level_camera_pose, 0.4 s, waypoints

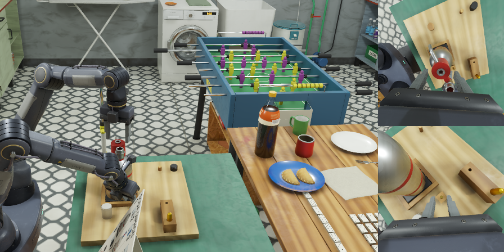R -167 943 1254, 23 87 43, 88 0 -47, 28. L -220 757 1367, 0 100 0, 96 0 -28, 64. Base. Camera 1041, 2 46 89, 100 -5 0
R458736564523587543588500453028 L445689592500600500596500472064 B500500500

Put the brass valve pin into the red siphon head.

R458736564523587544589500454028 L445689592500600499590500544064
